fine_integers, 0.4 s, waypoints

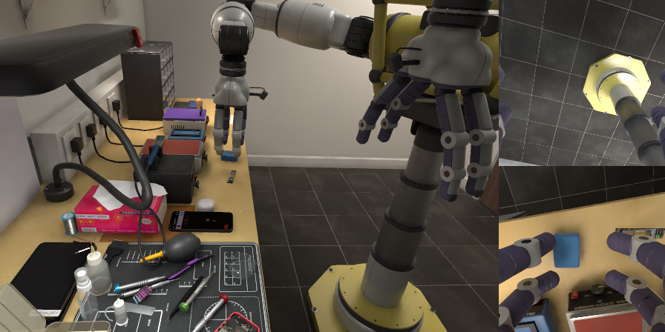R 555 -391 70, 1 2 -100, 62 78 2, 66, tips 30 -46 234, 29 46 234, -29 46 234, -29 -46 234. L 492 195 264, 0 0 -100, -26 -96 0, 202, tips 29 117 235, 29 -117 234, -29 -117 234, -29 117 234. Camera 1090 491 521, -51 -73 -46, -83 55 6
55458,-39091,6992,10334,29632,317,6639,2985,-4605,23419,2948,4594,23427,-2948,4617,23408,-2948,-4619,23400,49214,19462,26351,31115,-4154,30,20170,2948,11688,23452,2948,-11690,23448,-2948,-11690,23448,-2948,11690,23448

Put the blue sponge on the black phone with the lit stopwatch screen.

54545,-40701,5967,10356,29681,90,6638,2990,-4599,23420,2948,4599,23424,-2948,4600,23409,-2948,-4598,23398,49236,19457,26343,31138,-4157,5,20170,2948,11689,23451,2948,-11692,23447,-2948,-11692,23447,-2948,11691,23447
